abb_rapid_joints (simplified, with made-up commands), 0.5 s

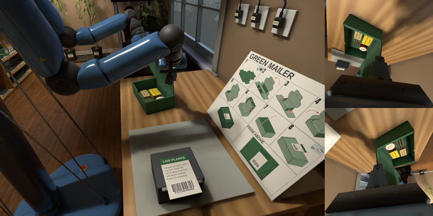R joints 15 9 102 34 -96 -68, 546 -209 935, 33 49 -81, -87 50 -6, 2. L joints -3 19 88 34 -92 -69, 583 63 934, 17 -57 -80, 97 22 5, 2. Torso joints 724. Base. Camera 180 -774 1239, 40 72 -56, 86 -50 -3
T_ROB_R: MoveAbsJ [14.7,9.3,101.6,34.1,-95.8,-67.9], v10, fine, tool0;
T_ROB_R: g_MoveTo 2.0;
T_ROB_L: MoveAbsJ [-3.2,18.6,88.5,33.9,-92.4,-69.2], v10, fine, tool0;
T_ROB_L: g_MoveTo 2.0;
Set_torso [724.2];
Set_base [0.0,0.0,0.0];

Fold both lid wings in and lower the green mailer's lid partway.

T_ROB_R: MoveAbsJ [6.1,-7.4,116.8,19.3,-71.3,-34.9], v150, fine, tool0;
T_ROB_R: g_MoveTo 0.0;
T_ROB_L: MoveAbsJ [-11.5,2.0,106.8,18.2,-70.8,-33.9], v150, fine, tool0;
T_ROB_L: g_MoveTo 0.2;
Set_base [-0.1,0.1,0.0];
